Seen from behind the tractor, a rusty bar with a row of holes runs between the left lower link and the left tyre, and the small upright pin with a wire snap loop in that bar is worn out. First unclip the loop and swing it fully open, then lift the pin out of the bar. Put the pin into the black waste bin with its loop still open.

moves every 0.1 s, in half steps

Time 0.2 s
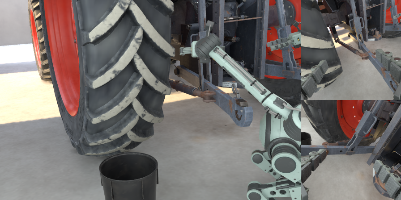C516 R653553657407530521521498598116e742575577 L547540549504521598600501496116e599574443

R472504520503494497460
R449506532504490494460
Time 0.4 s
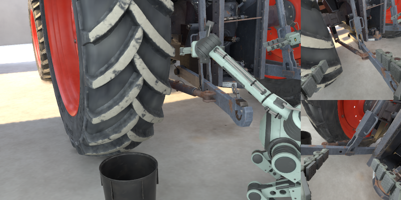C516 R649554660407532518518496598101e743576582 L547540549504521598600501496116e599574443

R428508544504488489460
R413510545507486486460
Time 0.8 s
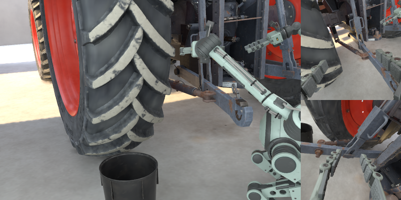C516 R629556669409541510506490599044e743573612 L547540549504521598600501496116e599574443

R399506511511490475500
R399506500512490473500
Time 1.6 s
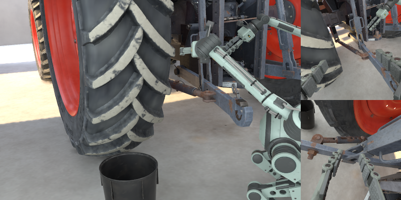C516 R599558666426566507490479597044e725549660 L547540548504521598600501496116e599574443

R466502494504498489500e427536523
R464502493505498487500e411552517
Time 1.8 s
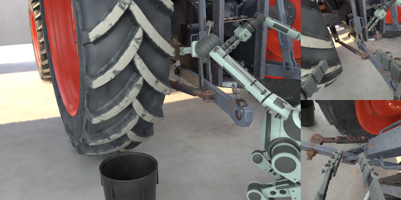C516 R595558666429570508489478597044e717552663 L547540549504521598600501496116e599574443

R462504489505496487500e406546515
R459502488507496486500e407532514
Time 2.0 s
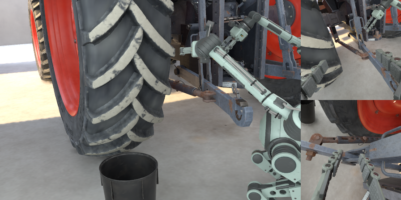C516 R591559664433574508486476596044e707557664 L547540549504521598600501496116e599574443

R460502490507496486500e411522512
R453502489506496484500e405512513
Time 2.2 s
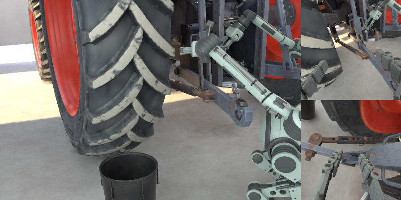C516 R586559663437577509483475595044e697560666 L547540549504521598600501496116e599574443

R443506487509496481500e390502514
R433506484510496478500e382490511
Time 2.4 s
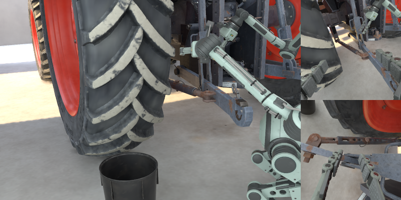C516 R579560662444582511479473594044e685560668 L547540549504521598600501496116e599574443

R427508485510494473500e375482505
R423512487513494470500
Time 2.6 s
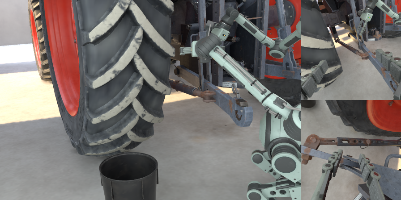C516 R571561660453587514474472592044e671558668 L547540549504521598600501496116e599574443

R422516490514494469500
R426518497514492469500
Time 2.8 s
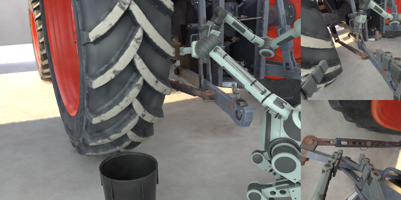C516 R563563659464592518468470590044e656556666 L547540549504521598600501496116e599574443

R429526509514492469500
R433534522515494471500
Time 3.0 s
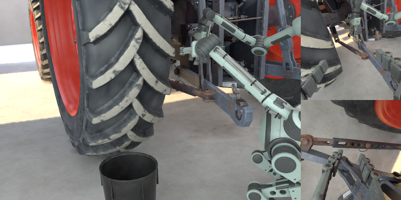C516 R555566661476594522462470588044e645552663 L547540549504521598600501496116e599574443

R441544540514494474500
R450552558514494474500
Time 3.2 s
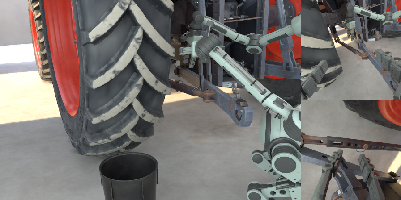C516 R549571666486595527457470585044e636549660 L547540549504521598600501496116e599574443

R460560571513494476500
R471560575513494481500
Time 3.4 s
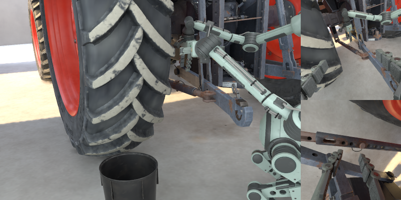C516 R545578674495595531453470583044e630546657 L547540549504521598600501496116e599574443

R480550566511496486500
R487534548507496492500
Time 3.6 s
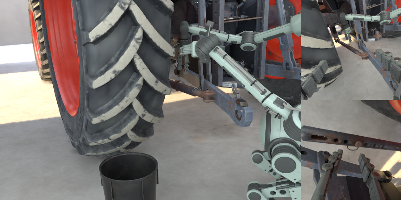C516 R543582680500594534450470581044e627545655 L547540549504521598600501496116e599574443

R494520525
R498510510503500501500
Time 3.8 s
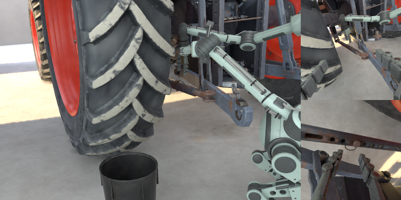C516 R543584682500594535449470581044e626544655 L547540549504521598600501496116e599574443

R501504502
hold
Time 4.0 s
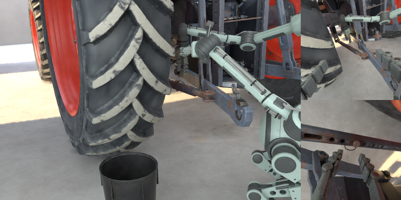C516 R543584682500593536449469580044e626544655 L547540549504521598600501496116e599574443

R501504502497498499500
R496518506492494497500e496492500
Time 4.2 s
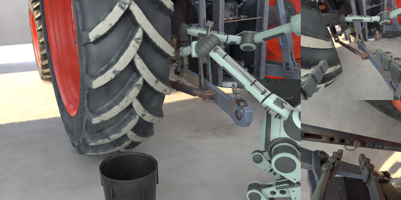C516 R543585683500594534448471580044e626544655 L547540549504521598600501496116e599574443

R493534514484490494500
R492542517481488493500
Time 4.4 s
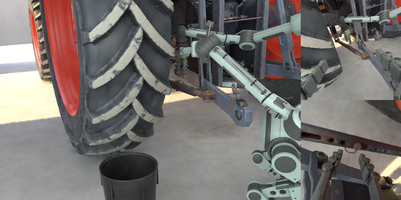C516 R542589685501596528444477580044e625543654 L547540549504521598600501496116e600574443

R492542517481486493500
R497536517484490494500
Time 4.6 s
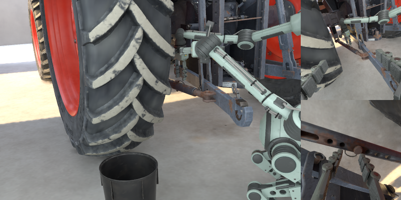C516 R541594687503598521440485578044e622542652 L547540549504521598600501496116e600574443

R503530516489498494500
R510522513494504496500
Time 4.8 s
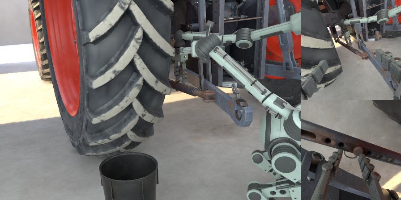C516 R541596688505598518440489579044e620540650 L547540548504521598600501496116e600574443

R515516509501508497500
R524522509510512498500
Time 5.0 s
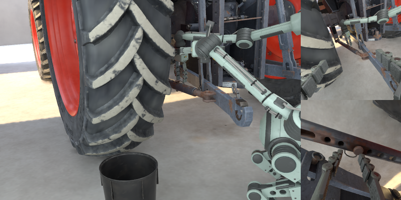C516 R543596689505598519442487581044e620540650 L547540548504520598600501496116e600574443

R528528509514516498500
R527536510513520500500
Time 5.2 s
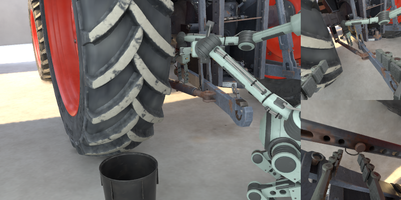C516 R546599690506597524447482583043e623543652 L547540548504520598600501496116e600574443

R517536514512520501500
R498514521511516504500
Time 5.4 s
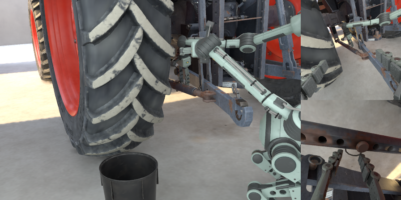C516 R547602691507596528454478586044e625546653 L547540549504520598600501496116e599574443

R488506532511514504500
R477508535506512504500
